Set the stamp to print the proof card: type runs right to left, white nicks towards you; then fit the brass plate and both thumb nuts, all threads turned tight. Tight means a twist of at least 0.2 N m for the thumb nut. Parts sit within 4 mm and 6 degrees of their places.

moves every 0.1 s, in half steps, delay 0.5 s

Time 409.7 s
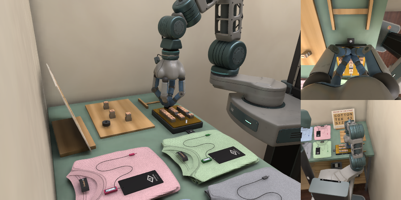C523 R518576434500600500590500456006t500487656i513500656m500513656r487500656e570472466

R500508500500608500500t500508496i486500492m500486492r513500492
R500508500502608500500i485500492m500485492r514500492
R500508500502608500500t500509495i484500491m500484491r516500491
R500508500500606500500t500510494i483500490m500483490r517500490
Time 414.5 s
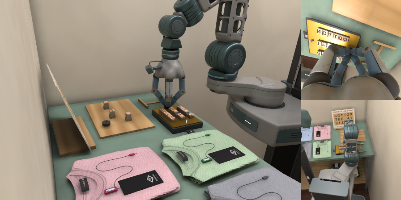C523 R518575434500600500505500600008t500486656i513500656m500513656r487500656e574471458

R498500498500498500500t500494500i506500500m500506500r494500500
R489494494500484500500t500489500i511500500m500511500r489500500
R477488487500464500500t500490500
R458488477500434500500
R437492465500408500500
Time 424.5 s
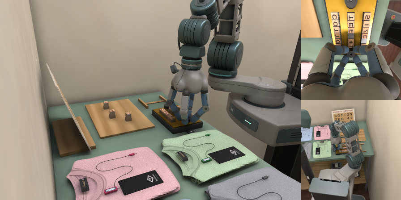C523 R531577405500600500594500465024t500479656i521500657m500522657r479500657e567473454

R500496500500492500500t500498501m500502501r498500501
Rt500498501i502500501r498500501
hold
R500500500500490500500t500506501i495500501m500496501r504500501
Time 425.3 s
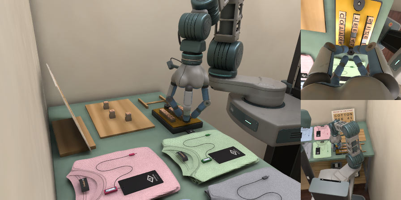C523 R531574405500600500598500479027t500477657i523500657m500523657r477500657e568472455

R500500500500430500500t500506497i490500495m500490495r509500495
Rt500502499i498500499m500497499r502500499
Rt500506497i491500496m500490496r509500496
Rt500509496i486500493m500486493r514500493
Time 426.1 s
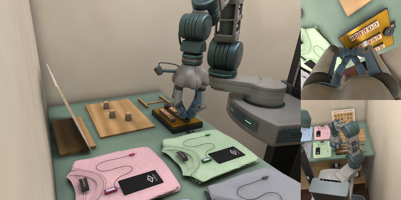C523 R531574406500600501577500563007t500487656i512500656m500513656r487500655e568473455

R500514500i506500502m500506502
R500512500i505500502r495500502
Rm500505503r494500503
Ri506500503m500506503r493500503
Ri507500503
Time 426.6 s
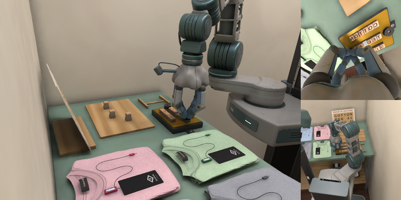C523 R531574406500600501578500563003t500489656i510500655m500511655r489500655e568473455

R500510500500504500500t500502500i504500503m500504503r495500503
R500510500500518500500t500505497i496500498m500496498r504500498
R500508500500542500500t500513493i484500491m500484491r516500491
R500508500500576500500t500520488i473500481m500473481r528500481
R500506500500604500500t500516491i476500484m500476484r524500484
R500506502500618500500t500518489i474500481m500473481r526500481
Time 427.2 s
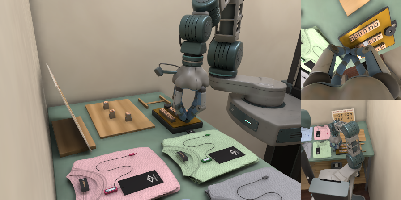C523 R531575405500600500578500563010t500484657i512500655m500513655r488500655e568473455

R500506502500620500500
R502506500500620500500t500499501i501500501m500500501r499500501
R502506500500620500500t500507496i488500493m500488493r512500493
R502506500500622500500t500515491i477500484m500477484r523500484
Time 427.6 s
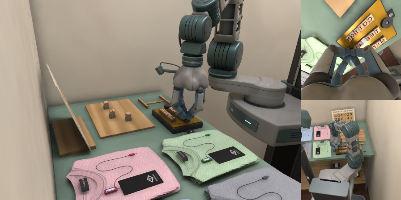C523 R531575405500600500593500537003t500489655i509500654m500510654r491500654e568473455

R500506500500622500500t500518488i473500480m500473480r527500480
R500506498500620500500m500473481
R502506498500620500500
R500506498500620500500e496502499
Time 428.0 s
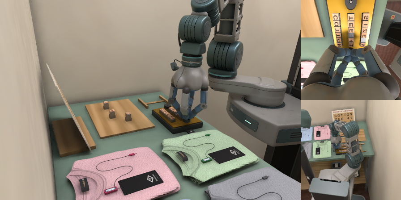C523 R531575406500600500589500455002t500489655i509500654m500510654r491500654e568472455

R499506496500620500500
R499506496500620500500
R497506497500622500500
R497506497500622500500
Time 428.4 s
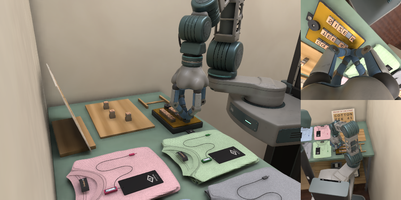C523 R531575406500600500523500403002t500489655i508500654m500510654r492500654e568472454

R497506497498622500500
R496506499498620500500
R496506499500620500500
R496506499500622500500
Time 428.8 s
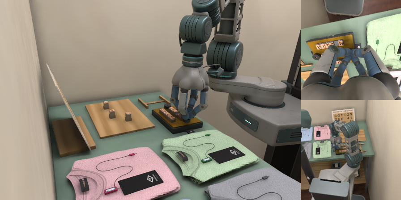C523 R531575406500600500441500419002t500489655i508500654m500510654r492500654e568472454

R496506499500622502500
R496506501500622502500e498500498
R496506501500622500500
R496506501498620500500
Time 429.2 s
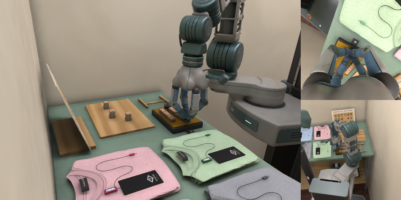C523 R532575406500600500400500493002t500489655i508500654m500510654r492500654e569472454

R497506503500620500500
R497506503500622500500
R497506503500612500500
R498506502500568502500
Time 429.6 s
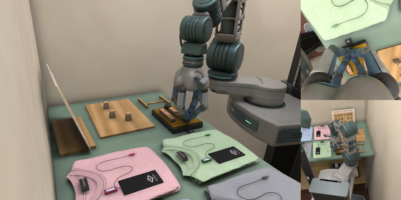C523 R532575405500600500430500572002t500489655i508500654m500510654r492500654e569471453

R499506504502526500500
hold
R499506504500502500500
hold
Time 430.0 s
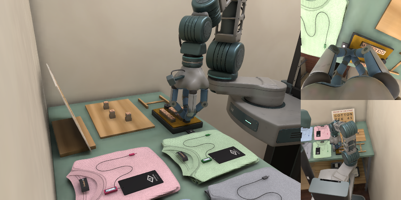C523 R531575405500600500509500600002t500489655i508500654m500510654r492500654e570471452

hold
R499496504t500517489i475500482m500474482r525500482
R499490504500492500500t500512494i483500489m500482489r517500489
R500490502500452500500t500502500i497500499m500495499r503500499
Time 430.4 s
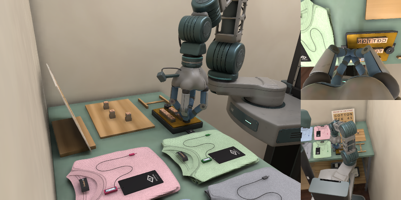C523 R531575405500600500539500592002t500489655i508500654m500510654r492500654e570471451

R500494500500406500500t500495503i507500503m500505503r493500503
R500500500502384500500i507500503m500505503r493500503
R500500500500380500500
R500500500500378500500
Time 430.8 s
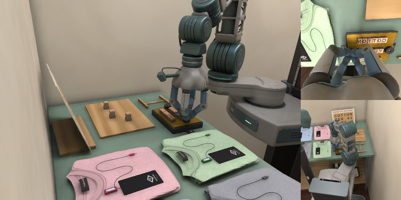C523 R531575405500600500539500592002t500489654i508500654m500510654r492500654e570471452

R500500500500378500500
R500500500500378500500
R500500500500378500500
R500500500500380500500
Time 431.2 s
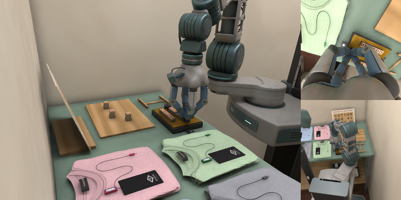C523 R531574406500600500484500599009t500485657i513500656m500514657r487500656e570471453

R500500500500380500500
R500500500502378500500
R500500500502378500500
R500500500500378498500
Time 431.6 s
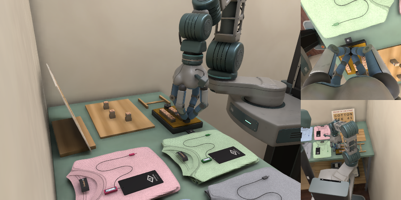C523 R531574405500600500414500550012t500484657i515500657m500516657r485500657e570471454

R500500500500378498500
R500500502500380500500
R500500500500380500500
R500500500500378500500
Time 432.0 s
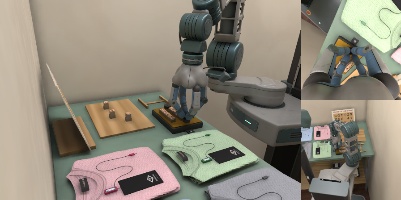C523 R531574406499600500406499465012t500484657i515500657m500516657r485500657e569472454

R500500500500378500500
R500500500500380500500
R500500500500380500500
R500500500500378502500
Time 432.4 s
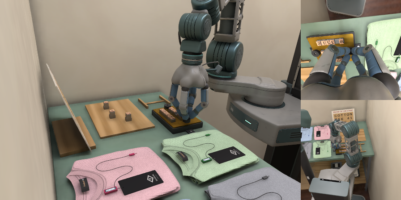C523 R531574406500600500467500406012t500484657i515500657m500516657r485500657e569472455

R500500500500378502500
R500500500500378500500
R500500500500378500500
R500500500500380500500
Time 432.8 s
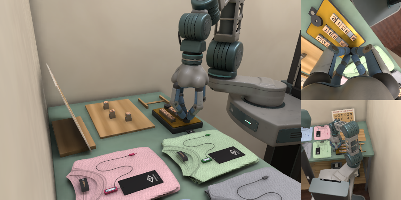C523 R531574405500600500552500415012t500484657i515500657m500516657r485500657e569472455

R500502500500388500500
R500510500500428500500
R500514500500472500500
R500512500
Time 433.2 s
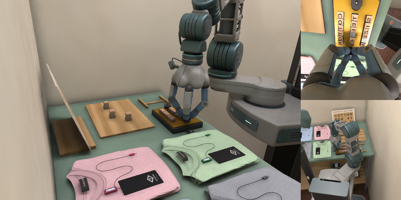C523 R531574405500600500599500486012t500484657i515500657m500516657r485500657e568472455

R500506500
hold
Ri501500501r499500501
R500506500500504500500t500503500i497500500m500497500r502500500
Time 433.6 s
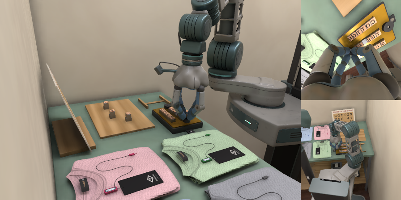C523 R531575405500600500582500557012t500484657i515500657m500516657r485500657e568472455

R500506500500518500500t500508496i488500494m500488494r511500494
R500506500500538500500t500516491i476500485m500476485r524500486
R500508500500574500500t500520487i470500479m500469479r530500480
R500508500500604500500t500517490i473500482m500473482r527500482
R500508500500618500500i474500483r526500483e496504501
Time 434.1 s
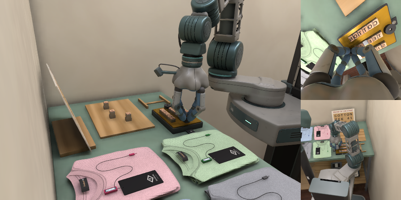C523 R531575405500600500581500558012t500484657i515500657m500515657r485500657e568472455

R500508500500620500500m500474483
R500508500500622500500t500516490i475500483
R498508498502622500500
R498508498500622500500t500516491i476500484m500475484r525500484
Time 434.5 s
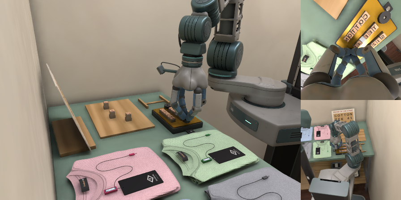C523 R531575406500600500597500524005t500488656i512500656m500512656r487500656e568472455

R498508500500622500500
R498508500500622500500
R498508498500622500500
R498508498500622500500t500515491
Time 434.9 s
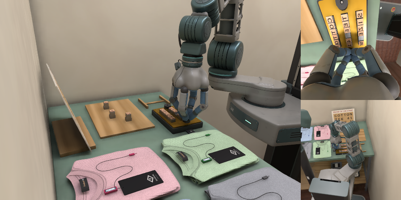C523 R531575406500600500582500442005t500488656i512500656m500512656r487500656e568472455

R498508498500622500500i476500485r524500485
R498508500500622500500
R498508500500622500500
R498508500500622500500
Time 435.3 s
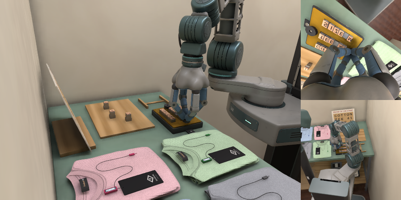C523 R531575406500600500509500400005t500488656i512500656m500512656r487500656e568472455

R498508500500622500500
R498508500500624500500
R498508500500624500500e495502497
R498508500500622500500
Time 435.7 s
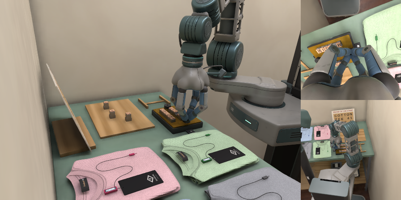C523 R531575405500600500430499428005t500488656i512500656m500512656r487500656e568472454

R498508500500622500500
R498508500500622500500
R498508500500622500500
R498508500500622500500
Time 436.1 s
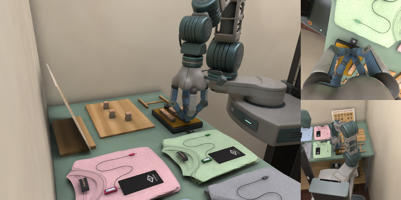C523 R531575405500600500400500508005t500488656i512500656m500512656r487500656e569471453

R498508500500622500500
R498508500500622502500
R500508500500614502500
R498508500500574500500
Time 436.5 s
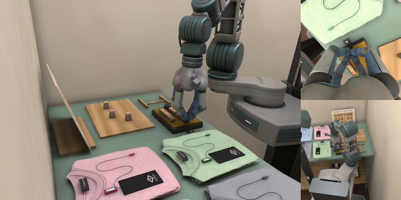C523 R531575405500600500441500581005t500488656i512500656m500512656r487500656e569471453

R498508500500530500500i477500485m500476485
hold
hold
R500500500r523500485
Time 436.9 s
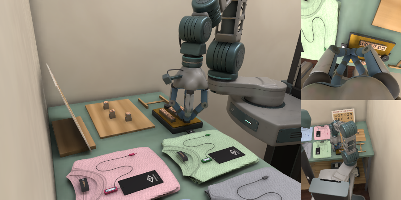C523 R531575405500600500523500597005t500488656i512500656m500512656r487500656e570471452

R500492500500494500500t500510494i483500490m500482490r518500490
R500490500500452500500t500502499i495500497m500494497r506500497
R500490500500406500500t500497501i503500501m500503501r498500501
R500492500500382500500t500496501i504500501m500504501r496500501
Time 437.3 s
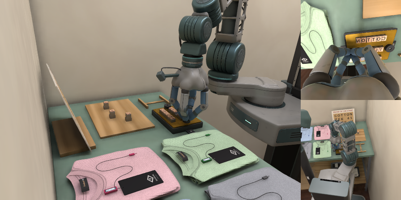C523 R531575405500600500544500590005t500488656i512500656m500512656r487500656e570471451

R500498500500378500500t500496502i505500502
R498500500500378498500t500498501i503500501
R500500500500378498500
R500502500500378500500
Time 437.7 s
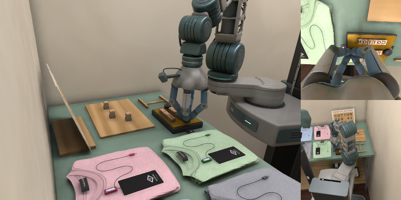C523 R531575405500600500522500598005t500488656i512500656m500512656r488500656e571471452

R500500500500378500500
R500500500500378500500
R500500500500378500500
R500500500500376500500
